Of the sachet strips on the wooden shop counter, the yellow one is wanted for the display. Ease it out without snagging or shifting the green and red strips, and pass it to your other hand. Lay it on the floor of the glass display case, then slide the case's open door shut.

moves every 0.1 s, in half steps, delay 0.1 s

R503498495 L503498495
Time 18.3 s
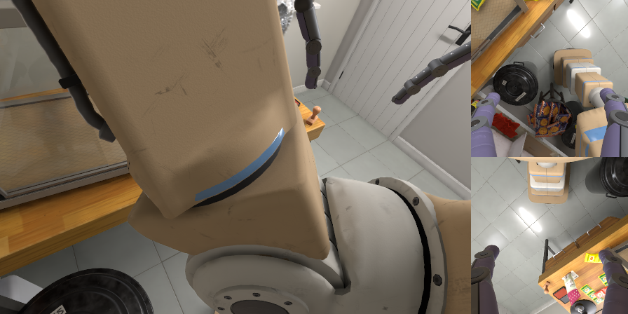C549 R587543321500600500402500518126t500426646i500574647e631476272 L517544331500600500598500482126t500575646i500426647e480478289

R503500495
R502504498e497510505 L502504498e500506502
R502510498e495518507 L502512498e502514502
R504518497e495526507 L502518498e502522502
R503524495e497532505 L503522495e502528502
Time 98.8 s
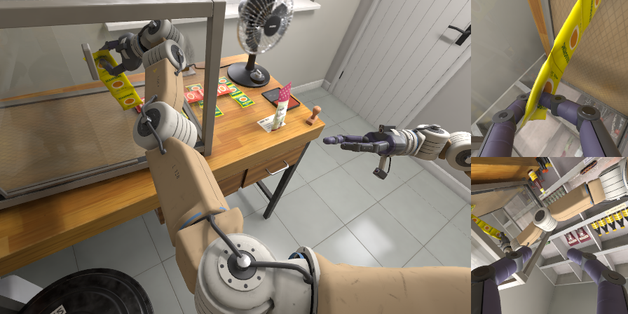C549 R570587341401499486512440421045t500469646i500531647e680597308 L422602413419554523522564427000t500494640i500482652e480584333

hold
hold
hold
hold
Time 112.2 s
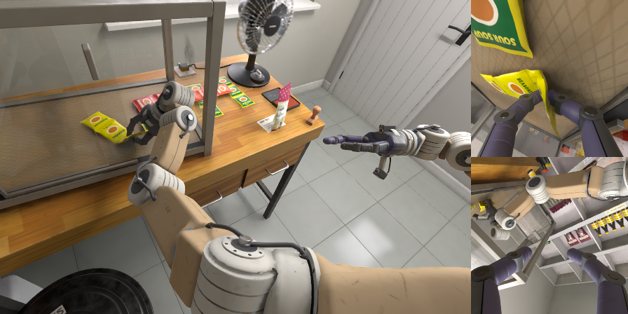C549 R570587341401499486512440421045t500469646i500531647e680597308 L440648388436577502549542423000t500503646i500487650e476615320

hold
hold
hold
hold
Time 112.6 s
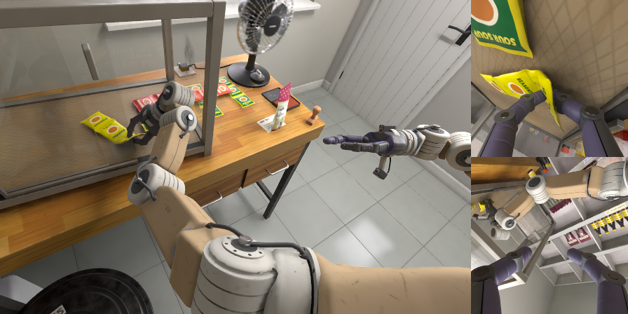C549 R570587341401499486512440421045t500469646i500531647e680597308 L440648388436577502549542423000t500506648i500490649e476615320

hold
hold
hold
hold
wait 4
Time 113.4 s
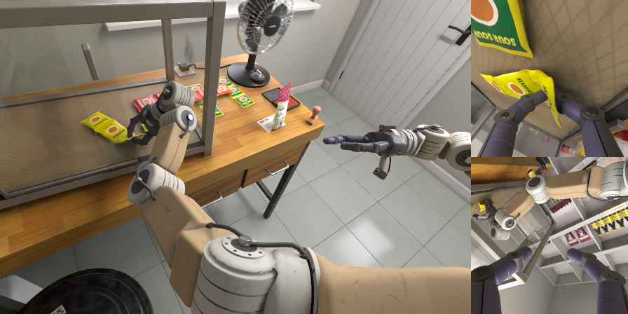C549 R570587341401499486512440421045t500469646i500531647e680597308 L440648388436577502549542423000t500507648i500490648e476615320

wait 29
Lt500488495i500515494
Lt500497496i500506496
L503494495502502498500t500510498i500493498
L503492495502504498500t500516498i500486499
L501492496501504496500t500517499i500484500
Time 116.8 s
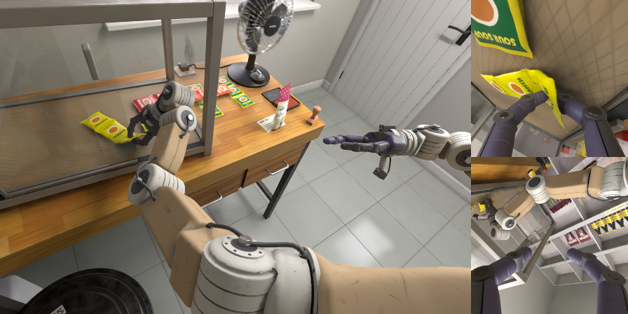C549 R570587341401499486512440421045t500469646i500531647e680597308 L441648388436577502548542423002t500509647i500491647e475615320

L504494497501504496500i500488500
L504494497501504496500t500503500i500495500
L504492497502504498500i500499500
L503492495504504497500
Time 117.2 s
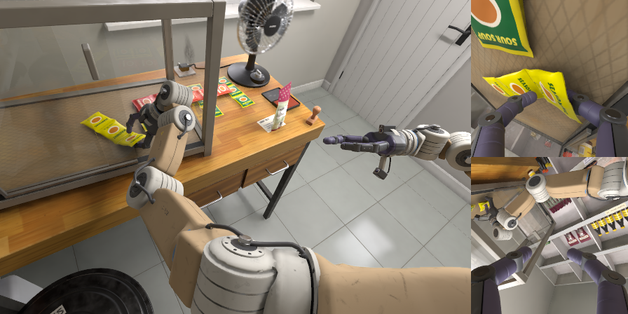C549 R570587341401499486512440421045t500469646i500531647e680597308 L441647388439579505547541422033t500526646i500476646e475616319

L507492494503506495500
L513492493503508495500
L518490490504512497500
L525488485506518499500
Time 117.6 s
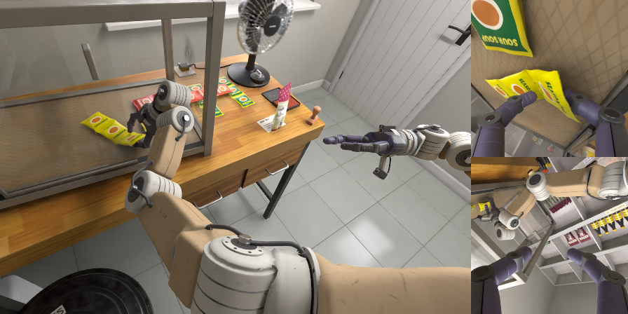C549 R570587341401499486512440421045t500469646i500531647e680597308 L442646388441581509545542421032t500525646i500476646e474618318

L531486481508520498500
L533482481508522498500
L533478483508522500500
L531478483509522502500
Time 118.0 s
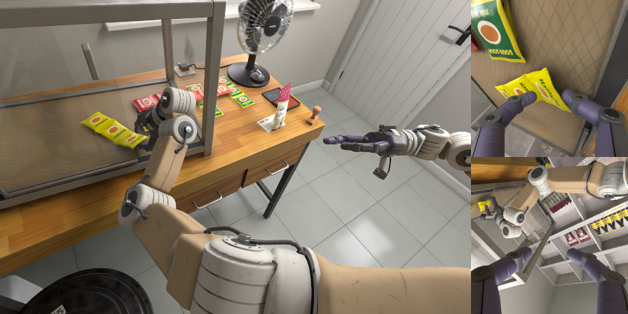C549 R570587341401499486512440421045t500469646i500531647e680597308 L448644385445580522534545418032t500525646i500476646e471622311

L526480487509518502500
L518484490506512501500
L511490494502508502500
hold
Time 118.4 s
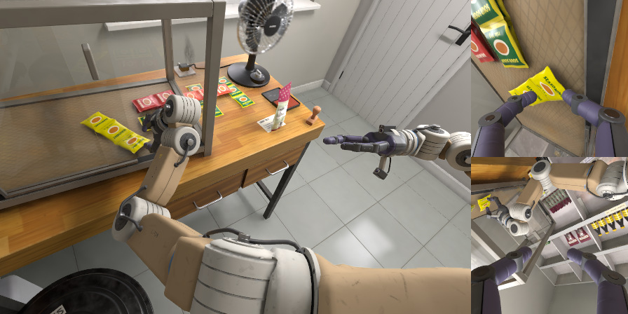C549 R570587341401499486512440421045t500469646i500531647e680597308 L453640383447578534522551417032t500525646i500476646e470625306

hold
hold
L502494498504502499500
L502492498510504500500
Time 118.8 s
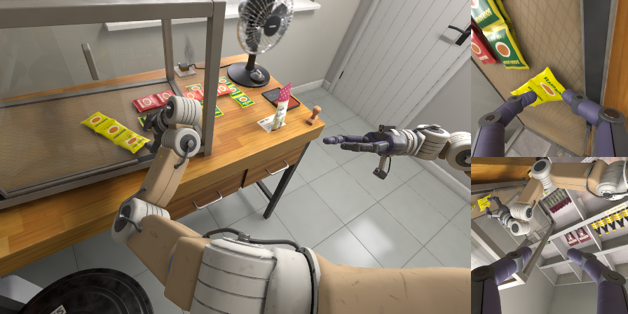C549 R570587341401499486512440421045t500469646i500531647e680597308 L454640383448578535520551416032t500525646i500476646e469626306

L500490500517506503500
L498484502523508503500
L500482502532510506500
L504482499536510505500
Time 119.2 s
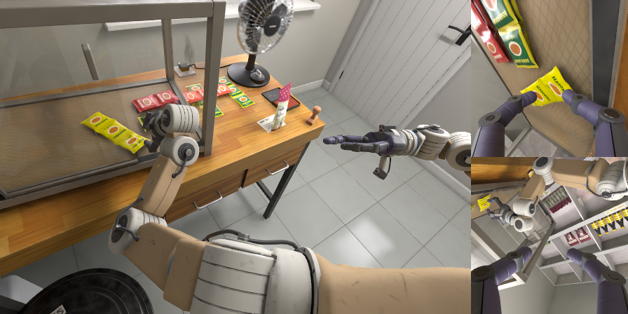C549 R570587341401499486512440421045t500469646i500531647e680597308 L453638384449571548515563424032t500525646i500476646e469628301

L505484493536512505500
L507486486538512506500t500495500i500505500
L512490477538510506500
L514492471538508504500t500495500
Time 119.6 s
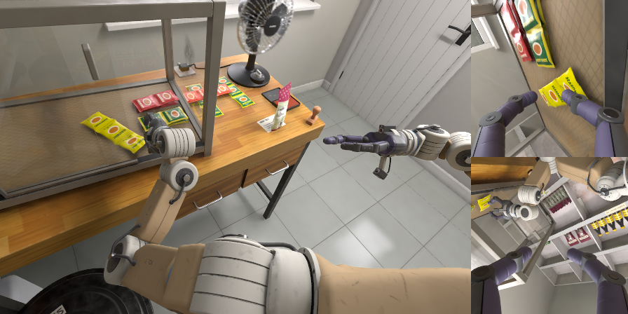C549 R570587341401499486512440421045t500469646i500531647e680597308 L455635383451553569507581442028t500522646i500478646e469635289

L517496464538508504500t500495500i500505500
L519498455540510506500t500495500i500505500
L520500447540510506500t500495500
L518498441540510504500t500495500i500505500
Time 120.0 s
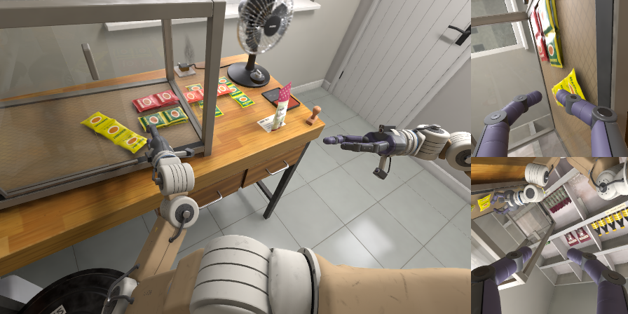C549 R570587341401499486512440421045t500469646i500531647e680597308 L458634376455531584501594466016t500516646i500483646e471641270

L512492438539510502500t500495500i500505500
L504484440537510503500t500495500i500505500
L491466445537510503500t500495500i500505500
L478448451539508502500t500495500i500505500
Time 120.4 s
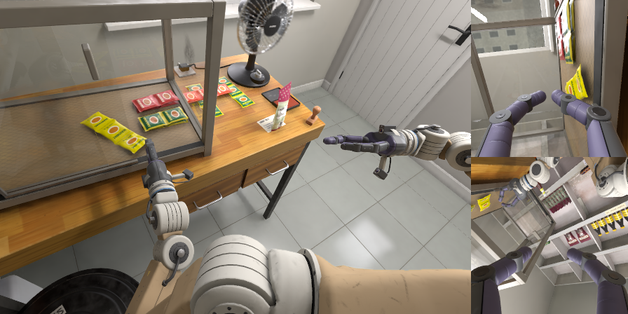C549 R570587341401499486512440421045t500469646i500531647e680597308 L460631364461506592498600493005t500510646i500489647e472638248

L465428458539508502500t500495500i500505500
L458414464537506503500t500497500i500505500
L455404468533504503500t500496498i500506498
L456402474531504502500t500493497i500509496
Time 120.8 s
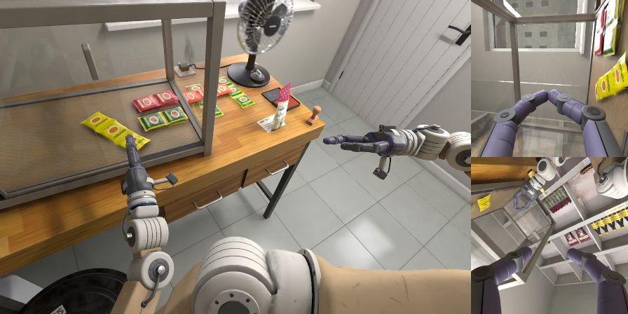C549 R570587341401499486512440421045t500469646i500531647e680597308 L452615356466481592497598519000t500506647i500492647e468629237

L456396476531504500500t500495498i500506497
L459396480527504501500e472468502
L463394487524504499500
L464394495522502498500t500496498e479488519
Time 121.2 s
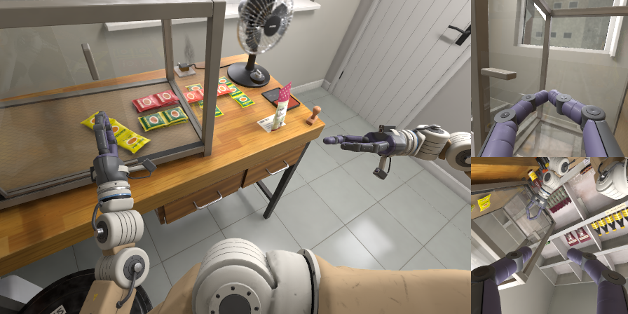C549 R570587341401499486512440421045t500469646i500531647e680597308 L443594352469463588498592538000t500505646i500493647e462621234

L467404501518500496500t500497498e483496526
L472416504514500497500
L482440502510500498500i500505498
L490460500506500499500
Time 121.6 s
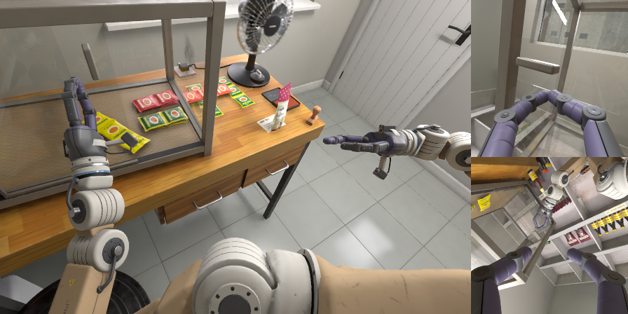C549 R570587341401499486512440421045t500469646i500531647e680597308 L436575352469454583501587549000t500506646i500493647e457618238

L496480499
L500492498
hold
hold
L506496501t500497498i500504498
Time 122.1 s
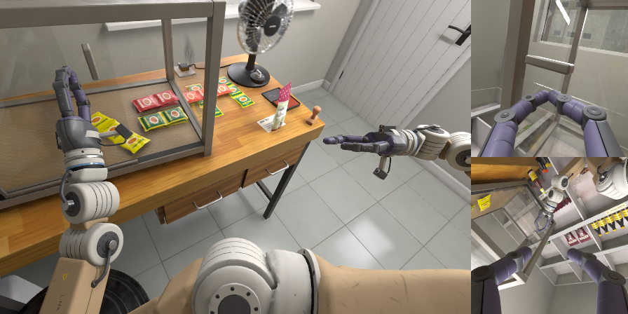C549 R570587341401499486512440421045t500469646i500531647e680597308 L435572353469452582501586550000t500506646i500493647e455617240

L511496504
L518496509
L527496513500502500500t500498499
L537496519498506500500
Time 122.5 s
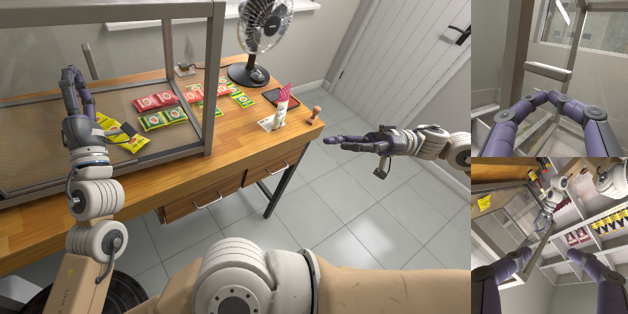C549 R570587341401499486512440421045t500469646i500531647e680597308 L437572355469452582501586550000t500506645i500493646e455617242

L546496523496512501500
L554496526492516502500
L559494527492520502500t500496498i500507497
L563494528493522504500t500498499i500504498e477472517
